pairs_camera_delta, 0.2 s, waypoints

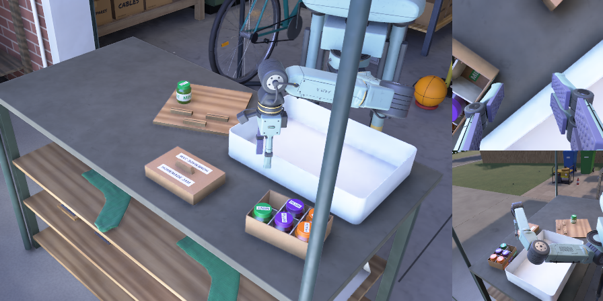R 110 14 1407, -3 82 58, -7 -58 81, 57. Base. Camera 957, 3 -81 -58

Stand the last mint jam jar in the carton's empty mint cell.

position x=-25 y=-28 z=+39 rotation rx=+0.4 ry=-0.1 rz=+0.1 | base forward=+0 left=+0 turn_left=+0.0
